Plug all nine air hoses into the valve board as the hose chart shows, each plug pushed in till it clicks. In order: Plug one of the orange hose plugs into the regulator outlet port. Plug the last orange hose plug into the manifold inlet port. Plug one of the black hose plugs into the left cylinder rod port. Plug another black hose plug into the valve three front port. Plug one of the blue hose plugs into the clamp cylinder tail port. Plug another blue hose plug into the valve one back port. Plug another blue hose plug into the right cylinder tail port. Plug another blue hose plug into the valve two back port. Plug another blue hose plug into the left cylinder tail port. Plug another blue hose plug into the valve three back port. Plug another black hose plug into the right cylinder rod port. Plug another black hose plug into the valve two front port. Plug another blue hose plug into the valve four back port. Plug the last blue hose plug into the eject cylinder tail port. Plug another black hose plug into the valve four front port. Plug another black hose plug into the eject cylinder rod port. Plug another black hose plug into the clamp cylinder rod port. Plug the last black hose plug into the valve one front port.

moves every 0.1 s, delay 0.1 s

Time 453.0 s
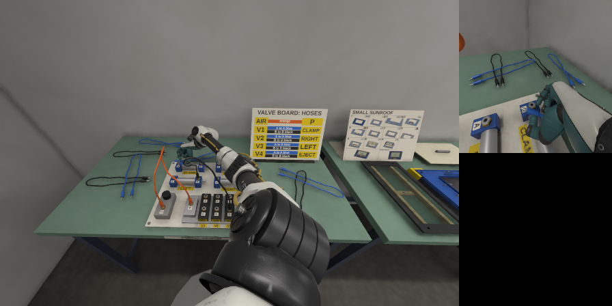C540 R435649399465583457422500563012t517528606i517566608m506543574r490540566l479539559e510599336 E436540

R501503499500500500500
hold
Ri500501500
hold
hold
R500501497t500505500i500496500
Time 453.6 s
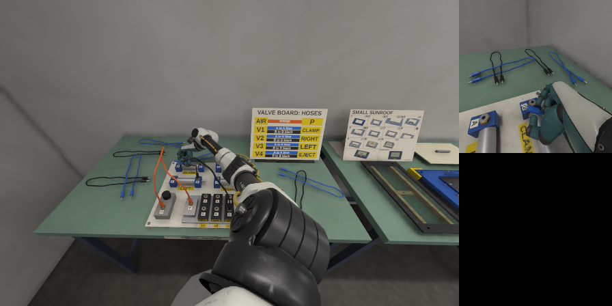C540 R435652399465583456422500563012t517528606i518566607m506543574r490540566l479539559e509599336 E436540

R499503497
Ri500496500
R500501496i500496501
Rt500501500
Rt500502500i500496501
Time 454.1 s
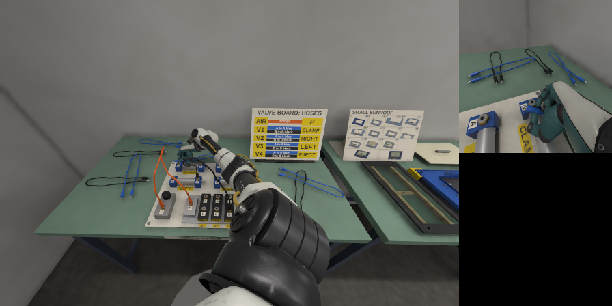C540 R435652399465583457422500563005t517533606i518562607m506543574r490540566l479539559e508599335 E436540

Rt500503500i500496501
Rt500503500
Rt500501500i500501501
Rt501506496i501493497m500500499r500500499l500501499
Rt501508495i501492496m500500498r500500498
